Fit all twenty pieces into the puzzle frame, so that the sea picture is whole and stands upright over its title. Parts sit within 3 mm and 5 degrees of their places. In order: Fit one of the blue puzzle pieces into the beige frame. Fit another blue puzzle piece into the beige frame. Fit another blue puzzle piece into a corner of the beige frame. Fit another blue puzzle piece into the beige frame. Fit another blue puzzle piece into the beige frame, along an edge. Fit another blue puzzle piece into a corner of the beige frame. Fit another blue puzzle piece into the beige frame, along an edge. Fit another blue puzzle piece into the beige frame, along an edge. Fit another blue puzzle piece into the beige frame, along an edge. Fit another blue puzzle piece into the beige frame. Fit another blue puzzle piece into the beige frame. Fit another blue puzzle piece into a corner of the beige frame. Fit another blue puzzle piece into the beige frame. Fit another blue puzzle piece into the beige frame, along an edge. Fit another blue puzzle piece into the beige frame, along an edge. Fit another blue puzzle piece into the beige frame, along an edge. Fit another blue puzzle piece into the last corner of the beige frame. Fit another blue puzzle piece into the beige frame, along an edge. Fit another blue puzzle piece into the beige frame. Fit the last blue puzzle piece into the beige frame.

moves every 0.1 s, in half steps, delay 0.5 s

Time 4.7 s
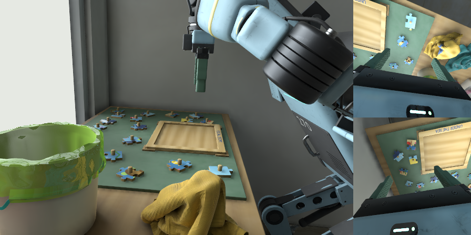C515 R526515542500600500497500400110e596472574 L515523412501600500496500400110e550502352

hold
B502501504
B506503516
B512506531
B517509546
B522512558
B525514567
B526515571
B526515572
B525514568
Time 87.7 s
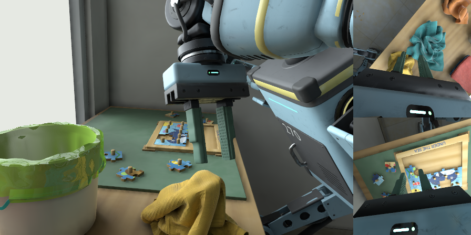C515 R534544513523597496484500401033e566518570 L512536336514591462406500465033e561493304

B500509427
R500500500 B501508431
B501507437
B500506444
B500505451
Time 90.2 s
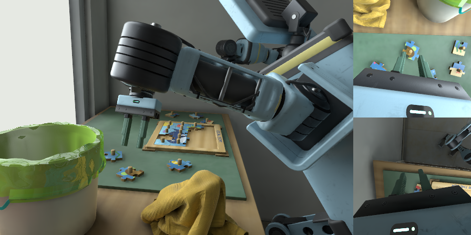C515 R565553550523597507529500404033e626509567 L474566413488591461404500530033e488506358

R386530527501398502500e446530480
R392530525501404502500
R398526523501410502500
R406524522501416502500
R430518517501436504500
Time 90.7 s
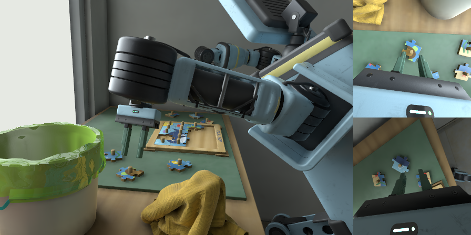C515 R534562557508597522595499470033e605510561 L474571413488591461404500529033e487509358

R457512511501460504500
R479504506501482502500
hold
hold
hold
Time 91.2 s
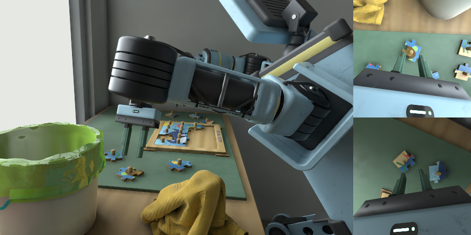C515 R506570563489597520585499553033e590518553 L474571413488591461404500529033e487509358

hold
L500512494
L500522489
L499530485
L496532484
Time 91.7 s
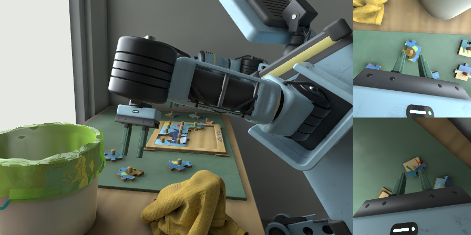C515 R500572565484597518573499568033e586520551 L474571413488591461404500529033e487509358

L496526489
L497516492500502500467
L499506498
hold
hold
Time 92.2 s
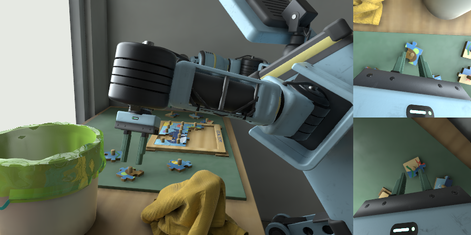C515 R500572565484597518573500568033e586520551 L474576410489591461404500529033e487511356

L500496500
L500474500
L501450502500498500500
L506448511500494500500
L515462522500486500500e498474524
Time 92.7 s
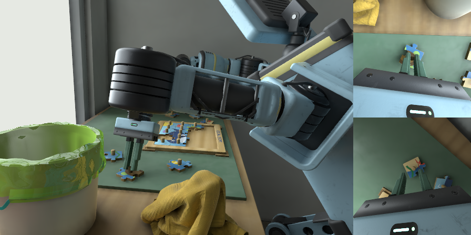C515 R501572565484597518573500568033e586520551 L473579409488591461404500530010e488513355

L529482549498470501500
L543494576500454500500
L554500593500442500500
L560500604502436499500e489486604
L562500609502434499500e497484601
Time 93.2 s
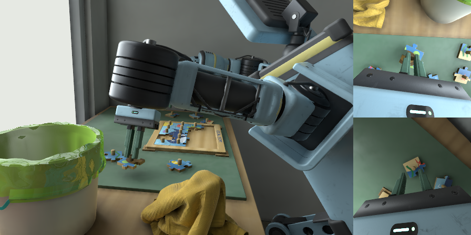C515 R501572565484597518573500568033e586520551 L474570410489591461404500527010e488510355

L561500608502434499500
L562500609502432499500
L562500609502432499500e510500584
L562502611502432499500e514498578
L560502612502434499500e517500575
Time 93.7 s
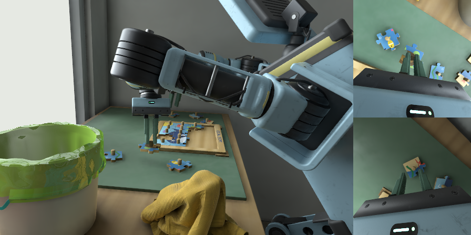C515 R500572565484597518573500568033e586520551 L487568433508591460402499479010e484505377

L560500610502434499500e519502568
L558500611502434499500e521502563
L560500612502432499500e525498561
L557500609503434501500e528494558
L551500598503440501500e528494552
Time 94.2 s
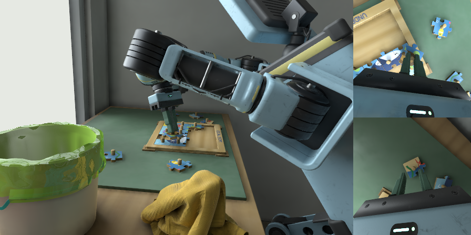C515 R501572565484597518573500568033e586520551 L503569463530591472433499426010e486504401

L542500585502448499500
R500500500 L527504556502466499500
L516508531503480501500
L505510513
L500510504
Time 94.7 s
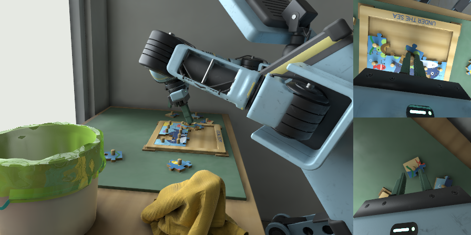C515 R501572565484597518573500568033e586520551 L519569493540591494488499401010e492504419

L498508501
hold
hold
hold
R500512506 L499504496499498498500
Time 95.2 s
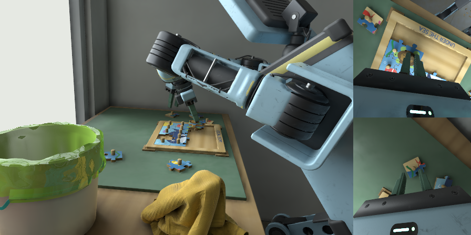C515 R501572565484597518573500568033e586520551 L524570504540591504511500401010e496504426

R500526511 L498510494
R498536511498498501500 L497516497
R495536510e497512499 L500518500
R496528508 L500522500
R497516503 L500522500
L500518500
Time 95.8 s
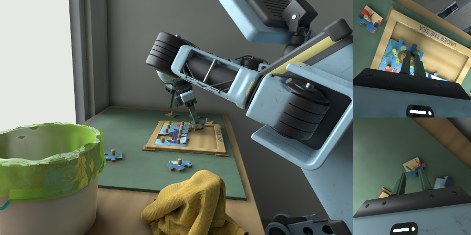C515 R501572565484597518573500568033e586520551 L524571504541591504511500401010e496505426

L500512500
R500500500 L500506500
hold
hold
L500502500
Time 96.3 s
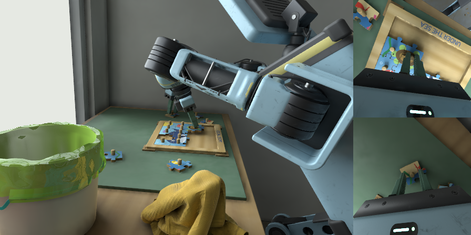C515 R500580568483597517573500569033e585524551 L524576503541591504511499401010e495508426

L500502500500498500500
hold
hold
R500500500500500500467 L500502500499500498522
hold
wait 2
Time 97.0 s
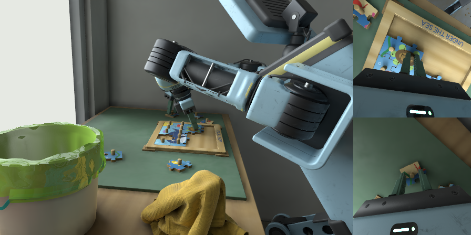C515 R500581568483597517573500569033e585524551 L524578503541591504512499401010e495509426

L500496500
L500480500e504484500
L499464498501502502500e506474498
L492464496501510502500e504484499
R500496500 L479474495500524500500e504500505
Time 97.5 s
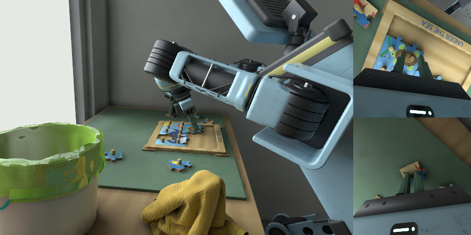C515 R500581568483597517573500569011e585524551 L524578503542591504512499401032e495509426

R500476500 L452488490499548498500e507520519
R499450498500502500500 L431496485500572500500
R504450494500510500500 L418500481500584500500
R508460488500516500500 L416500480500590500500
R518478479500532500500 L414502481498590501500
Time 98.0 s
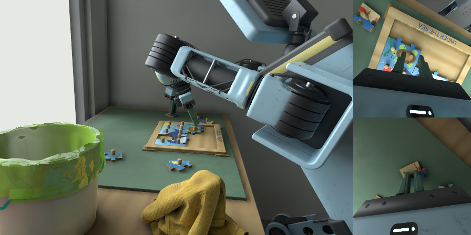C515 R500580568483597517573500569010e585524551 L523572503541591502507499400032e496506426

R528490466500552500500 L414502481499590503500
R535500457500568500500 L415500482501590502500
R540500447500580500500e504482499 L410500482501592502500
R544500441499586498500 L408502481499594503500
R549500437499592498500 L404500482499598503500e504492500
